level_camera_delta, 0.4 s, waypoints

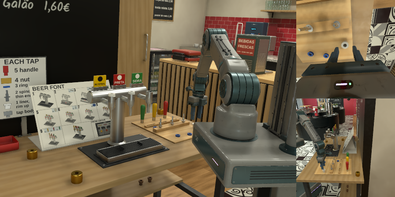R 300 503 1654, -1 100 0, 78 1 62, 44. Base. Camera 581, 1 24 97, 100 -6 0

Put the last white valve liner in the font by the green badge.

R498535499500501500500 B500500500
